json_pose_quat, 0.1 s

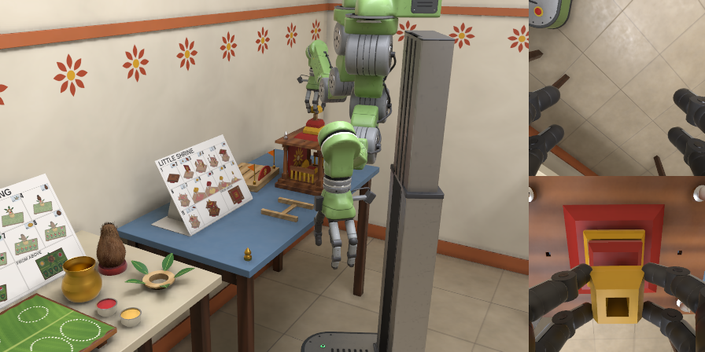R 173 -705 344, -2 -2 -100, -46 -89 2, 38, tips 19 -26 146, 18 28 146, -18 27 146, -18 -27 146. L 182 560 312, 0 0 -100, -27 96 1, 92, tips 19 54 147, 18 -54 147, -18 -54 146, -18 54 147. Base. Camera 286 1676 895, 4 -94 -34, -100 -5 0
{"right": {"position": [0.173, -0.705, 0.344], "rotation": [0.011, 0.972, -0.234, -0.005], "gripper": 0.038, "thumb": [0.019, -0.026, 0.146], "index": [0.018, 0.028, 0.146], "middle": [-0.018, 0.027, 0.146], "ring": [-0.018, -0.027, 0.146]}, "left": {"position": [0.182, 0.560, 0.312], "rotation": [0.001, 0.139, -0.990, -0.002], "gripper": 0.092, "thumb": [0.019, 0.054, 0.147], "index": [0.018, -0.054, 0.147], "middle": [-0.018, -0.054, 0.146], "ring": [-0.018, 0.054, 0.147]}, "base": [0.000, 0.000, 0.000]}

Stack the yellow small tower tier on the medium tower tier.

{"right": {"position": [0.174, -0.706, 0.334], "rotation": [0.014, 0.972, -0.233, -0.006], "gripper": 0.023, "thumb": [0.019, -0.011, 0.141], "index": [0.018, 0.004, 0.138], "middle": [-0.018, 0.005, 0.139], "ring": [-0.018, -0.006, 0.139]}}
